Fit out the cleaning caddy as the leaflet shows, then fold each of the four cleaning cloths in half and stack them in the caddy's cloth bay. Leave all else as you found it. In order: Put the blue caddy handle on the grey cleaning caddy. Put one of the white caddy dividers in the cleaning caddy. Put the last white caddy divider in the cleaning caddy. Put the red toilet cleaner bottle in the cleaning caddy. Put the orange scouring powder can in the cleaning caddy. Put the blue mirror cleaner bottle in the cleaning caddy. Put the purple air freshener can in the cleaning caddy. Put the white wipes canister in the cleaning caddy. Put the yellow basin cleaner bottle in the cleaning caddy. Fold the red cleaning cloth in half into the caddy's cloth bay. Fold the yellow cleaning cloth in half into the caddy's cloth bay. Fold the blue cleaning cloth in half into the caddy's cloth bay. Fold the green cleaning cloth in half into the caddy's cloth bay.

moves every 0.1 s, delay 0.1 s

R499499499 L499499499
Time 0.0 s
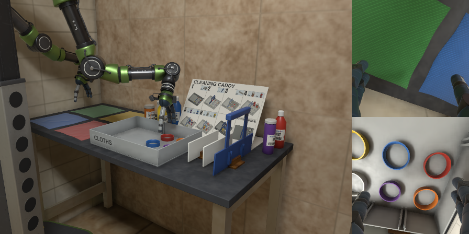C516 R490599567500600500532500595126t500425646i512574647m488574647e410535572 L350599712500600500468500405126t500575645i512426647m488426647e313513660

R500496499500498500500
R501490498501494499500
R503482497501489498500
R504474495502484497500 L498499499
R505469494502481497500
R507466493503479496500
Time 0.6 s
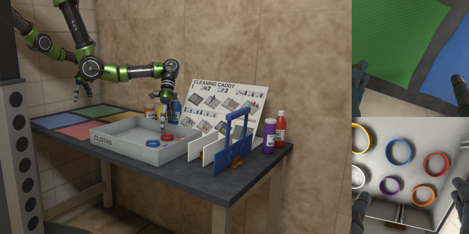C516 R492593566502600502520498598126t500425646i512574647m488574647e408536571 L350599712500600500468500405126t500575645i512426647m488426647e314512660

R507467493503479496500
R509469494503479495500
R511472495503479494500
R514477495503479493500
R516481495503480491500
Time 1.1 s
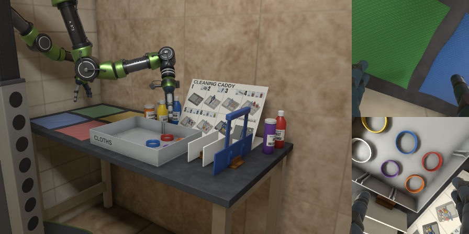C516 R495581565506600507492494600126t500425646i512574647m488574647e405537570 L350599712500600500468500405126t500575645i512426647m488426647e314512660

R518485495504481490500
R519486496504482489500
R520487495504482489500
R521487496504481488500
R521487495504481488500
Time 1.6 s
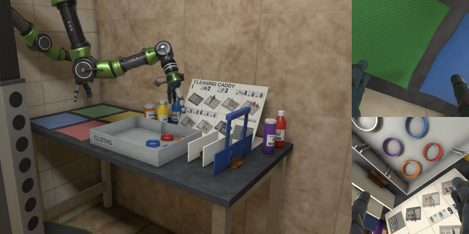C516 R504574563517597516462492592126t500425646i512574647m488574647e403537568 L350599712500600500468500405126t500575645i512426647m488426647e314512660

R521487495505481488500
R520487495505482488500
R520488496505482488500
R520488496505482488500
R519488496504483489500
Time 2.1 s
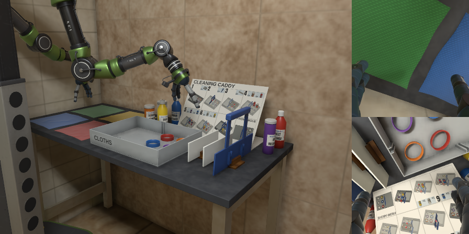C516 R514569562527592528437494578126t500425646i512574647m488574647e404537566 L350599712500600500468500405126t500575645i512426647m488426647e314512660

R517489495504485490500
R513491496503488492500
R510493497502491494500
R506495498501494496500
hold
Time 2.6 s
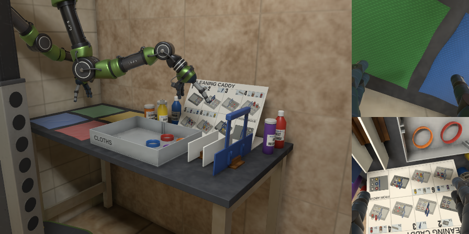C516 R520566561531587538424499565126t500425646i512574647m488574647e406537564 L350599712500600500468500405126t500575645i512426647m488426647e314512660

hold
hold
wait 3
R497498499
hold
hold
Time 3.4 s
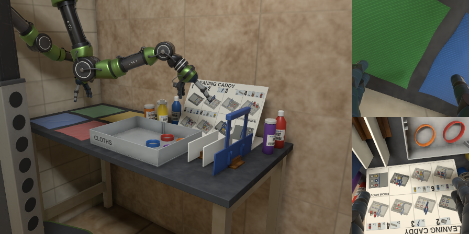C516 R521565561531587539422500563126t500425646i512574647m488574647e407536564 L350599712500600500468500405126t500575645i512426647m488426647e314512660

hold
R500499499t500501500i500499500m500499500
R503497493499499501500t500509500i500491500m500491500
R509495486497499503500t500512500i500488500m500488500
R516491475493500505500t500511500i500489500m500489500
R522489467491500508500t500510499i500490499m500490499
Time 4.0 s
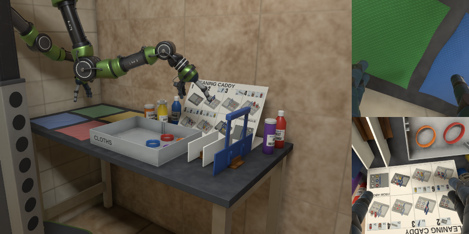C516 R522565558529588537421500562112t500435646i512564647m488564647e411535563 L350599712500600500468500405126t500575645i512426647m488426647e314512660

R525487462489500509500t500502500i500499500m500499500
R527487460489500509500t500512501i500491501m500491501
R527487460488500509500t500504500i500496500m500496500
R526486460488500509500t500511501i500491501m500491501
R523487464489500508500t500499499i500500499m500500499
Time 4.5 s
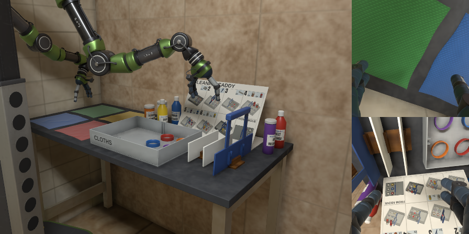C516 R534560543518596523421499562091t500446646i512554647m488554647e429527558 L350599712500600500468500405126t500575645i512426647m488426647e314512660

R520489469491500507500t500507500i500495500m500495500
R515491476493500505500t500496499i500502499m500502499
R511493482495500504500
R506495489
hold
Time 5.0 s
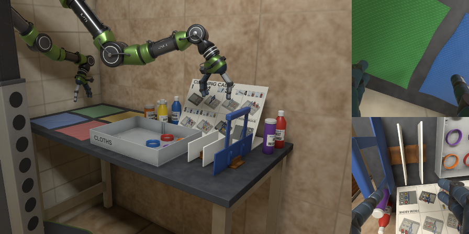C516 R541557531509599513421499562090t500446646i512553647m488553647e440519554 L350599712500600500468500405126t500575645i512426647m488426647e313512660

R499499498499500500500
hold
hold
hold
R502499496t500508500i500491500m500491500
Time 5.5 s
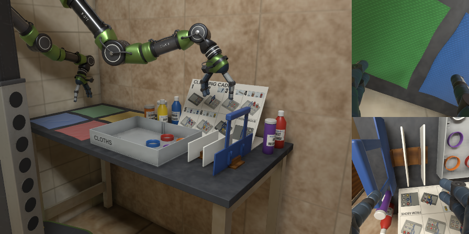C516 R542557531508599511421499562092t500445645i512554647m488554647e440519554 L350599712500600500468500405126t500575645i512426647m488426647e313512660

R507500492501500499500t500512500i500488500m500488500
R514501486t500512500i500488500m500488500
R519503483501500498500t500512500i500488500m500488500
R521504480t500504500i500497500m500497500
R522504479501501498500t500513498i500490499m500490499
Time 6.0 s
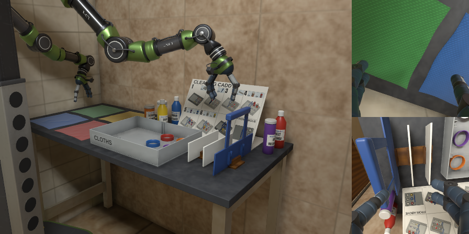C516 R547558526509599512421500562064t500459646i512540647m488540647e444516552 L350599712500600500468500405126t500575645i512426647m488426647e313512660

R522505480t500502500i500498500m500498500
R521507481501501498500t500512498i500490499m500490499
R518509483t500498501i500500501m500500501
R514510486
R510509489
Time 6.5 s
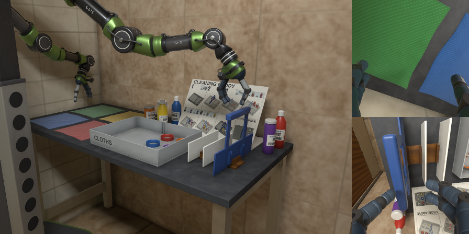C516 R557562518511598514422500562051t500466645i512534647m488534647e454504547 L350599712500600500468500405126t500575645i512426647m488426647e313512660

R507507492i500502500m500502500
hold
hold
hold
hold
R499502499t500504500i500496500m500496500
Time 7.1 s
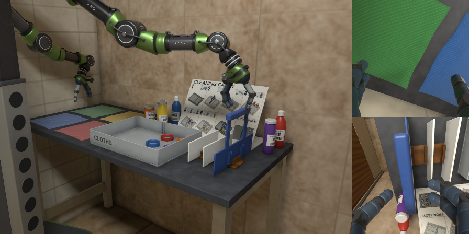C516 R559564516511598513422500563055t500463646i512536647m488536647e456501545 L350599712500600500468500405126t500575645i512426647m488426647e313512660

R500506499501500501500t500505500i500495500m500495500
R500511499t500505500i500495500m500495500
R501515498502500502500t500503499
R501516498t500511497i500492498m500492498
R500514498501500502500t500504499i500497499m500497499
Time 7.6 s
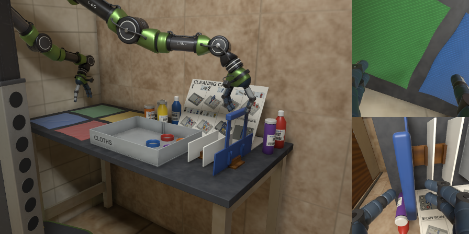C516 R560568516510598515422498562045t500469645i512531647m488531647e458497544 L350599712500600500468500405126t500575645i512426647m488426647e313512660

R499511498501500501500t500508499i500493499m500493499
R498506499501500501500t500496502i500502501m500502501
Re514472496
R497500500
Rt500497500
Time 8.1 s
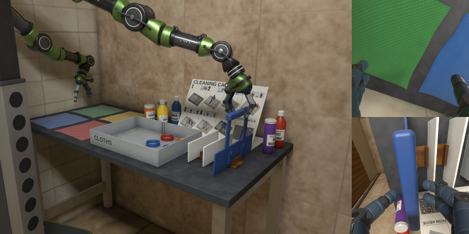C516 R560572516508598516422496562039t500472646i512528647m488528647e464486542 L350599712500600500468500405126t500575645i512426647m488426647e313512660

hold
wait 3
Rt500504500i500496500m500496500
Rt500505500i500495500m500495500
Ri500495500m500495500
Rt500505500i500495500m500495500
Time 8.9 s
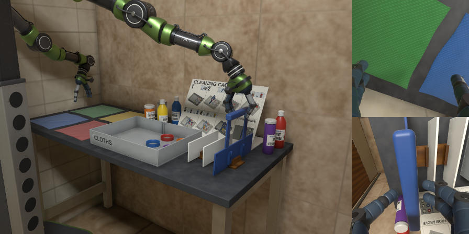C516 R560572516508598516422496562037t500472645i512526647m488526647e466483542 L350599712500600500468500405126t500575645i512426647m488426647e313512660

Rt500505500i500495500m500495500
Rt500505500i500495500m500495500
Rt500505500i500495500m500495500
Rt500505500i500495500m500495500
Rt500505500i500495500m500495500
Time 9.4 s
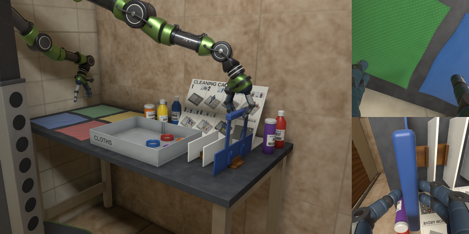C516 R560572516508598516422496562022t500480645i512519647m488519647e466483542 L350599712500600500468500405126t500575645i512426647m488426647e313512660

Rt500499500i500498500m500498500
Rt500509496i500493497m500493497
Rt500520491i500485494m500485494
Rt500527486i500480491m500480491
hold
Rt500525488i500480491m500480491
hold
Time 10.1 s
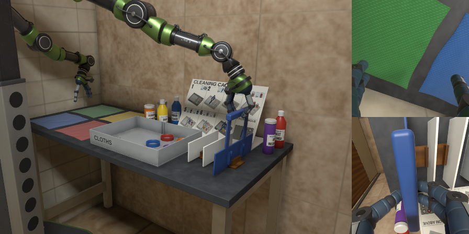C516 R560573516508598516422496562016t500483644i512516646m488516646e466483542 L350599712500600500468500405126t500575645i512426647m488426647e313512660

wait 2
R498493499e496510502
R498488499e491520503
R498481499e488527505
R497475499
R498467499
R498461499
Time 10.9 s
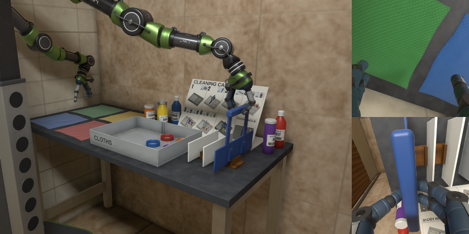C516 R560567516508598516422496562016t500483644i512516646m488516646e461493543 L350599712500600500468500405126t500575645i512426647m488426647e313512660

R498454499499500499500
R496452501499499498500
R490456506
R482465513499499499500
R472478521499500499500
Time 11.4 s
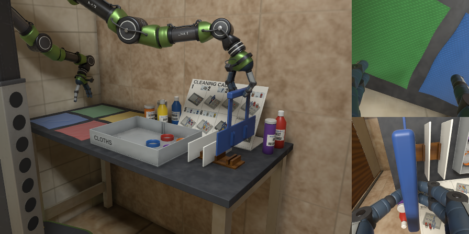C516 R559550516510598515422498562016t500483644i512516646m488516646e456500545 L350599712500600500468500405126t500575645i512426647m488426647e313512660

R464488527499500499500
R459495531499499499500
R457498533
R456499533
R456500533
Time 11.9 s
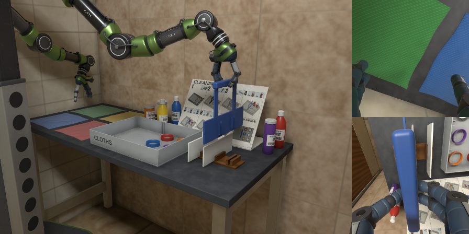C516 R547546527511598513421501562016t500483644i512516646m488516646e445514551 L350599712500600500468500405126t500575645i512426647m488426647e313512660

R456500532
R457500533
R457500533
R457500533
R457500533
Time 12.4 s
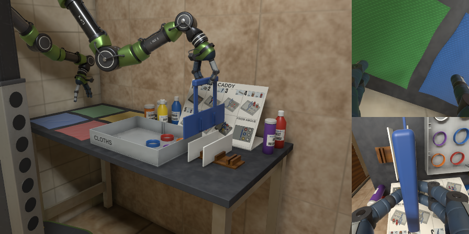C516 R527546542512598513421501561016t500483644i512516646m488516646e428528560 L350599712500600500468500405126t500575645i512426647m488426647e313512660

R457500533
R456500533
R456500533
R457500533
R457499533
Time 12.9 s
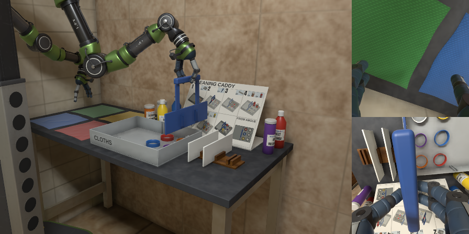C516 R510546556511598513421501561016t500483644i512516646m488516646e413535566 L350599712500600500468500405126t500575645i512426647m488426647e314512660

R457499533
R457499532500499500500
R461500529t500523489i500479491m500479491
R466500524
R474499519
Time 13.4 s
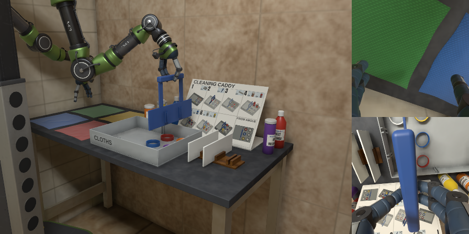C516 R494546568512598513421501561016t500483644i512516646m488516646e400538569 L350599712500600500468500405126t500575645i512426647m488426647e314512660

R480499514
R488499508
hold
hold
hold
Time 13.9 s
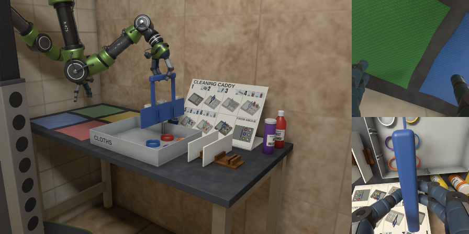C516 R487547574511598513421501561016t500483644i512516646m488516646e394539569 L350599712500600500468500405126t500575645i512426647m488426647e314512660

R493498500
R486499500
R476500501
R468502502501500501500
R464502502
